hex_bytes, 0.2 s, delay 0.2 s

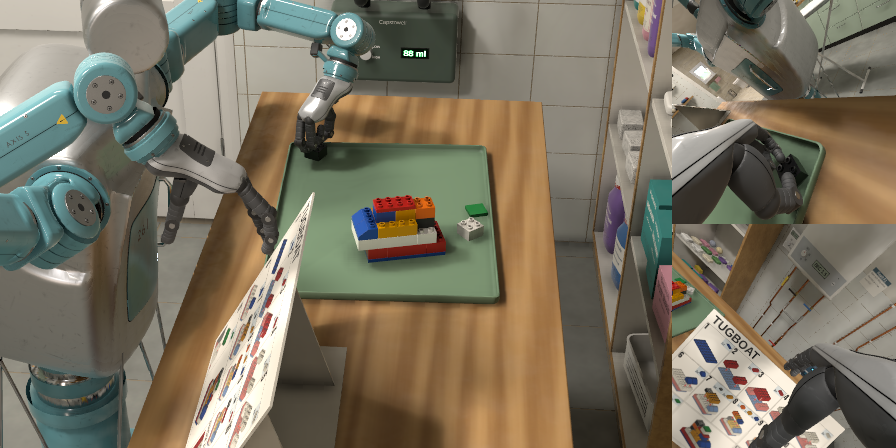R -148 716 1084, 0 100 0, 100 0 -9, 96, tips 15 -12 123, 21 106 124, 4 106 125. L -51 1017 1833, 0 100 1, 55 -1 83, 9, tips 18 -30 106, 18 -64 108, 7 -44 74. Base. Camera 1036, -1 54 84, 100 1 0

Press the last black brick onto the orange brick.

800800800800800800000800800800800800800800800800800800800800800800ED87FE8258197FE7DA8197F3800825800800800
